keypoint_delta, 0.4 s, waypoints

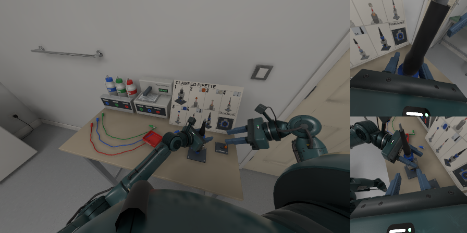R 221 380 293, -69 65 32, 42 0 91, 42. L 153 453 362, 79 39 47, 50 1 -86, 46. Base. Camera 599, 0 68 74, 100 0 0

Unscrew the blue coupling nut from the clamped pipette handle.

R499500500 L464499473500500502499500502 B500500500
